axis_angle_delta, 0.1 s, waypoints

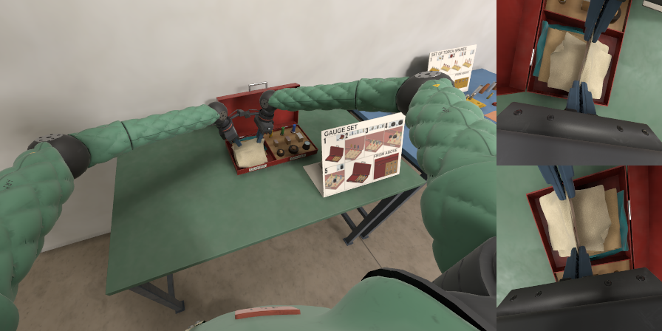R 864 -259 109, -2 21 -98, 100 9 -1, 3. L 858 -158 114, 3 -41 -91, -100 -9 0, 3. Base. Head -14 49. Camera 145 -24 794, 63 -16 -76, -25 -97 0

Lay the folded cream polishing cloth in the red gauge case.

right position: 1.6 0.1 -2.0; rotation: -0.09 -1.00 0.01 1.6; gripper: 0.0
left position: 1.8 0.4 -2.0; rotation: 0.32 -0.95 0.01 1.4; gripper: 0.1
base: -0.1 0.0 0.0
head: 0.0 -0.2
